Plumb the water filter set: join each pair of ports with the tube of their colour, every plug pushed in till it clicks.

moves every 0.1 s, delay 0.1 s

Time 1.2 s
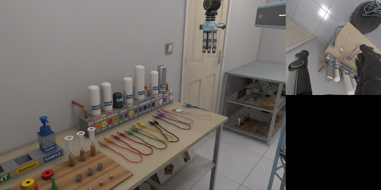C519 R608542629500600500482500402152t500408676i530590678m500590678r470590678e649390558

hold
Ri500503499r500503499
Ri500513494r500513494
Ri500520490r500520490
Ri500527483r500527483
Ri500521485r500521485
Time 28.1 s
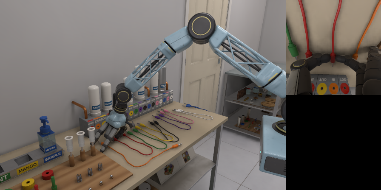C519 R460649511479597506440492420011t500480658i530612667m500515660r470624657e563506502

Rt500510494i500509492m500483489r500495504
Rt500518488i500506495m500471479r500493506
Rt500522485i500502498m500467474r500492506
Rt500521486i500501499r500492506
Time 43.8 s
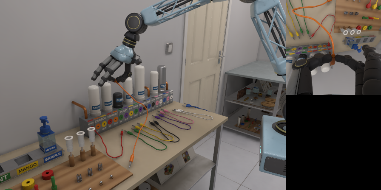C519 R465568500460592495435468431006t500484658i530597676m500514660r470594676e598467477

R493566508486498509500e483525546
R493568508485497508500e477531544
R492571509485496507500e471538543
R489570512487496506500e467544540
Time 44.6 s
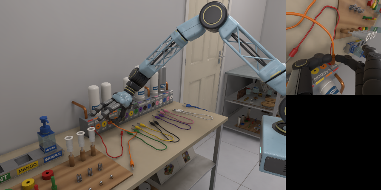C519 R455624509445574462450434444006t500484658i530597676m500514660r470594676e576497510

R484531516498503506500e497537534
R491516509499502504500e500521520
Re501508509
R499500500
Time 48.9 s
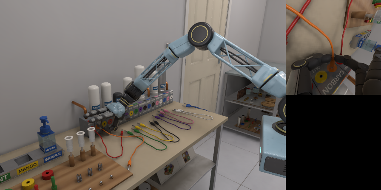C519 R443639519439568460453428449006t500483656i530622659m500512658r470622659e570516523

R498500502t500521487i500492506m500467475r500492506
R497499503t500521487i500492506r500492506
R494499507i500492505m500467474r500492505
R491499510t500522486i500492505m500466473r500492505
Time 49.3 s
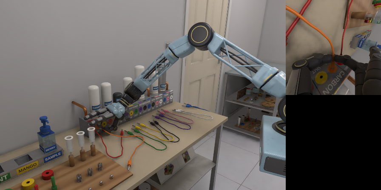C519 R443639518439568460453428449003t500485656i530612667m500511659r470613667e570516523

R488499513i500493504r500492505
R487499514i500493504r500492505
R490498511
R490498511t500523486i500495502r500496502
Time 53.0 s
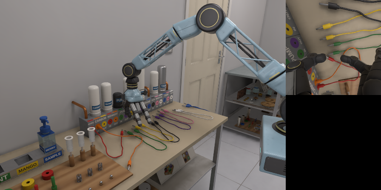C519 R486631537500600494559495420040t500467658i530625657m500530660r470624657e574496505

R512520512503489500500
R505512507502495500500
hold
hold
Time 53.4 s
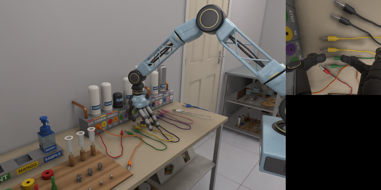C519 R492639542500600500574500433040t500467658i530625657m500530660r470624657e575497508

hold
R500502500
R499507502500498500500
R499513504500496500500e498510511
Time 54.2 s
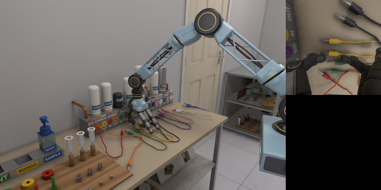C519 R491645543500600500577500436039t500468658i530625657m500530660r470624657e574501513

Rm500495500
Rt500502500m500496501
Rt500502500m500496501
Rt500503500m500496501
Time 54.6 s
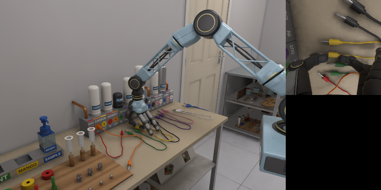C519 R491647543500600500577500436028t500473658i530625657m500524659r470624657e573502513

Rt500503500m500496501
Rt500504500m500496501
Rt500499500m500496501
Rt500501499m500499500
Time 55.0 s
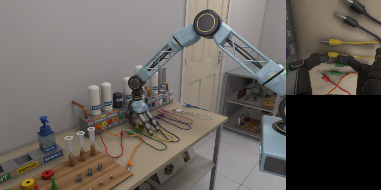C519 R491647543500600500577500436021t500475659i530625657m500520659r470624657e573502513

R500502500t500503497i500495504m500495497r500496504
Rt500507496i500493506m500491495r500493506
Ri500492506m500490495r500493506
Rt500507497i500492506m500489496r500492506
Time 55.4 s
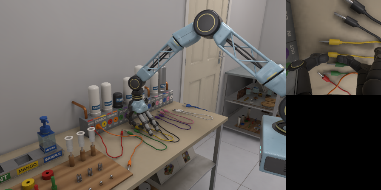C519 R491647543500600500577500436020t500475658i530621660m500519659r470621660e573502513

Ri500492506r500492506
Ri500492505r500492506
Ri500492505r500492505
Ri500492505m500489495r500492505
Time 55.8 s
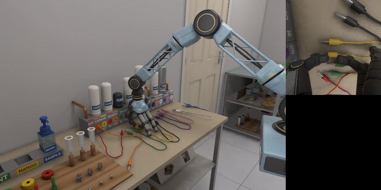C519 R491647543500600500577500436020t500475658i530611667m500519659r470612667e573502513

Rt500508496i500492505r500492505
Ri500492504r500492505
R506502495i500491504
R514502489
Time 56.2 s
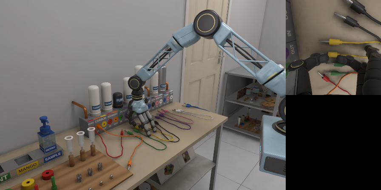C519 R491647543500600500577500436020t500475658i530601673m500519659r470607670e573502513

R522501482
R526502478i500498501m500488495
R526502479t500506497i500504499m500491496r500502499
R522502482t500499499i500508496m500501498r500512492
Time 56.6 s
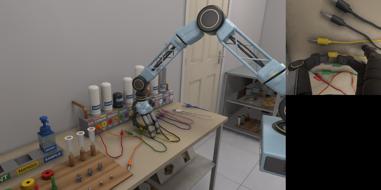C519 R499646537501600499577499436020t500476658i530595675m500519660r470602673e577497511

R514502488t500493501i500519489m500509500r500514490
R507502494t500492502m500511501r500514490
Rt500491501i500516489m500510501r500514489
Rt500493501i500512491m500506501
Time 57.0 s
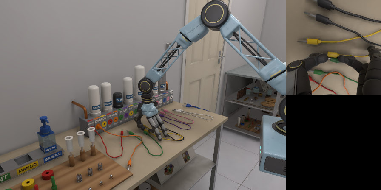C519 R505647532500600500577500436030t500472658i530612667m500525659r470616664e579493508

Rt500494500i500509493m500502500r500505496
hold
R500500500t500498500
R500500501499500500500t500498500m500498500
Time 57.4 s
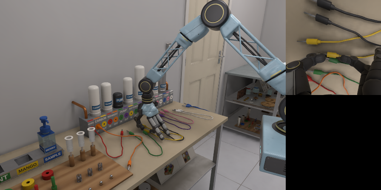C519 R505647532500600500577500436042t500465658i530624658m500530660r470625657e579493508

R500500503498502498500t500503500m500495500
R500500505497503497500
R500500504498502497500m500495500
R500500502499501499500t500505500m500495500
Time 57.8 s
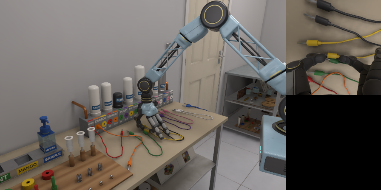C519 R505647533502600498575497434037t500466658i530624657m500527660r470624658e579494510

Rt500505500m500495500
Rt500505500m500495500
Rt500504500m500499500
Rt500501499m500496498
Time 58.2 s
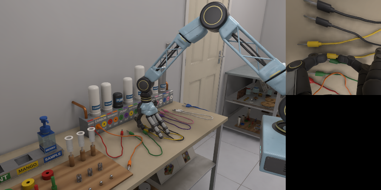C519 R505647533503600497575496434029t500471658i530624657m500523661r470624658e579494510

Rt500502499i500495504m500493497r500498502
Rt500503499i500493506r500496504
Ri500492506m500492496r500494505
Rt500504499i500492506m500491496r500494505
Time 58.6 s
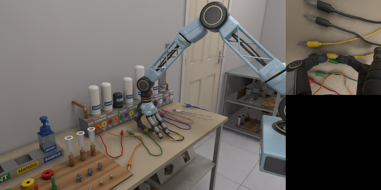C519 R505647533503600497575496434028t500471657i530620661m500523661r470622660e579494510

Rt500505499i500492506m500490496r500494505
Rt500505498i500492505m500489495r500494504
R502501499t500506498i500492505
R508501495i500493504m500488494r500496502
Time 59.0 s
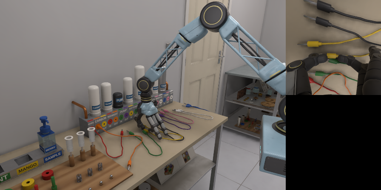C519 R505647533503600497575496434028t500471657i530610668m500522661r470614666e579494510

R515500491499502499500t500507498i500492505m500487494r500492505
R520500487499503499500i500492504m500486493r500492505
R520500484500503499500t500505498i500496502m500490496r500496503
R518500484500502499500t500502499i500503498m500497499r500503498
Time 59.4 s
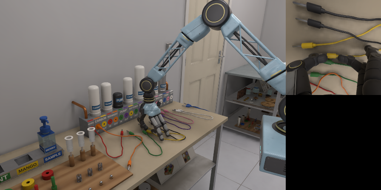C519 R510647530503600496573495432028t500471658i530601674m500522661r470606671e581492509

R513500487499502500500t500499500i500506497m500501500r500506496e504492491
R508500494e502496495
Rt500498500m500502500e500499499
Rt500498500m500502500
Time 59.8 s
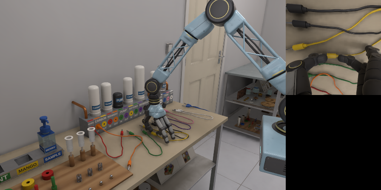C519 R516647525503600496571495430028t500471657i530604672m500523661r470610668e583488506

Rt500496500m500504500
Rt500495500i500507495m500507499r500505496
Ri500513491r500509493
Ri500514490r500510492
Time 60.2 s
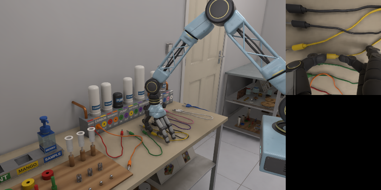C519 R516647525504600496571494430036t500468657i530606670m500527661r470612667e583488506

Rt500499501i500511492m500501500r500508494
Ri500508494r500506496
Rt500501501i500505496
Rr500501499
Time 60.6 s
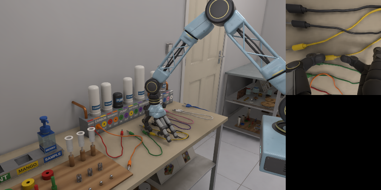C519 R516647525504600496571494430042t500465658i530622659m500531660r470624658e583488506

Rt500502500i500501499
R500499500500501500500r500502498
R500491500500507500500
R500482500499515501500r500504496
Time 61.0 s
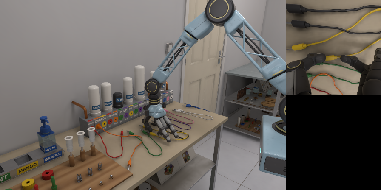C519 R516647525504600496571494430041t500466658i530624657m500531660r470622660e583488506

R500480499498529504500
R500483499497543506500t500502500m500498500r500503497
R499489498498552507500t500505500m500495500
R499493498499554507500t500505500m500495500
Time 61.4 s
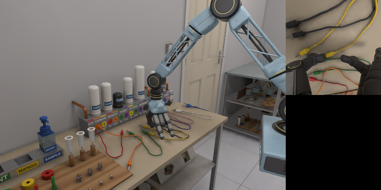C519 R516639525496600493537495407040t500467658i530624657m500530660r470622659e588482502

R499497498500551507500t500505500m500495500r500503497
R500500498501546507500e494491467
R500503498502538505500t500503500
R499505498503530504500t500504497i500498502m500491496r500502498
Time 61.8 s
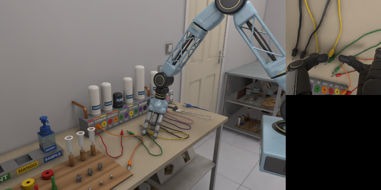C519 R515638524483599501464494407029t500472658i530624657m500524660r470621660e588477491

R499505500502520502500t500500499i500500499m500499500r500504497
R500503500501509501500t500501499i500499500m500497499
R500500500t500500501i500501499m500504502
hold
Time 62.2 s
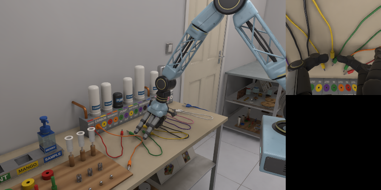C519 R515639524481598509437495423023t500474657i530623658m500520659r470623659e584477482

hold
hold
hold
hold
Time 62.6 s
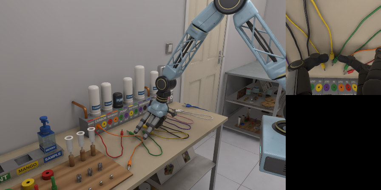C519 R515639524481598509437495422025t500475658i530625657m500523660r470625657e584477482

hold
R496501504499496501500
R493503507498493501500
R492505511497492501500
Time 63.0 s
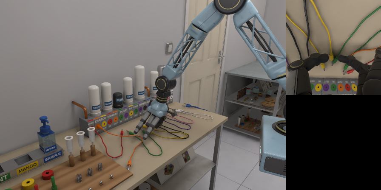C519 R514639524480598508439494421025t500475658i530624657m500523660r470625657e584477483

R493508509497493502500
R494510507498495502500
R497512504499497501500
R498513501500498501500
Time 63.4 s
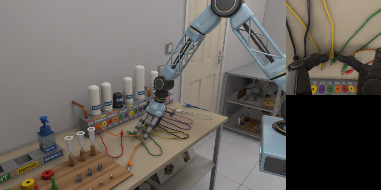C519 R511643528478597503447490416025t500475658i530624657m500523660r470625657e585481494

R500513501t500503500m500498500
R501510500t500506500m500495500
R500506499m500495500
R500503500t500504500m500495500
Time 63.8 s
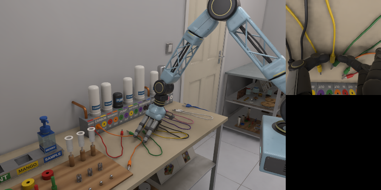C519 R511648528477597502449490415021t500477658i530624657m500521660r470625657e583484497

Rt500503500m500495500
Rt500503500m500495500
Rt500503500m500495500
Rt500504500m500495500
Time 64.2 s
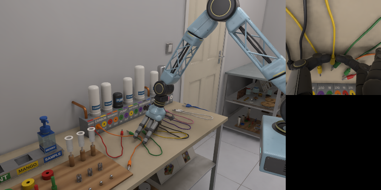C519 R511648528477597502449490415011t500481658i530624657m500515660r470625657e582484498

Rt500503498i500499501m500495497r500499501
Rt500503498i500497503m500494497r500497503
Rt500503498i500496504r500496504
Rt500504498m500493497r500497502
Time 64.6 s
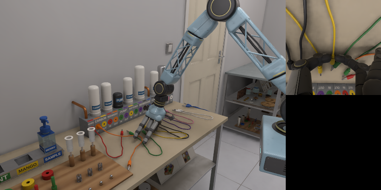C519 R511648528477597502449490415008t500482658i530624658m500513660r470624658e582484498

Rr500498501
Rt500505497m500492496r500498502
Rm500491496r500496503
R500497500
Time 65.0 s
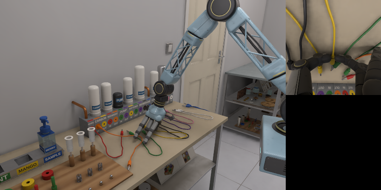C519 R511648528477597502449490415008t500482658i530620661m500513660r470620661e582484498

R504479500t500506497i500498501m500490495r500499501
R509459501500501500500t500507496i500498502m500489494r500504497
R520444503500502500500t500508496i500497502m500488494r500504497
R528440504500503499500i500494504m500487493r500499500e543464470
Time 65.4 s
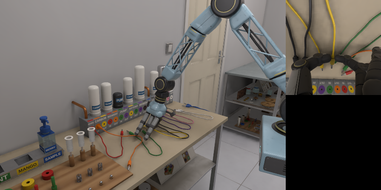C519 R512640528477597503448490415008t500482658i530618662m500513661r470616665e588479494

R534438504500504499500t500509495i500494505m500486492r500497502e547464467
R536437503500504499500i500492505r500497502
R537438505501504498500t500509494i500493505m500485491r500492505
R537439505501504498500t500510494i500498502r500492505
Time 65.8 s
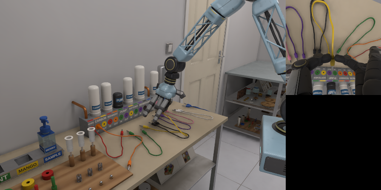C519 R526614530477597504444490418007t500482659i530613667m500513661r470614666e608464482

R537438504500504498500i500503498r500492505
R537434505500504499500i500503498r500492505
R537432505501504499500t500509495i500499500r500492504
R535428504502504500500
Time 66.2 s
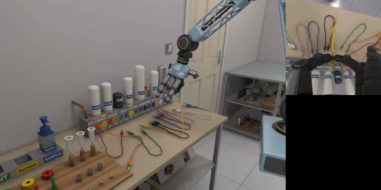C519 R541588532478597506440492421006t500483658i530609670m500512660r470604672e631455468

R531424504502505500500i500497501m500486492r500496502
R527422504503505501500i500494503r500496502
R523422503504505502500i500493504r500496502
R517422500504505502500i500493504
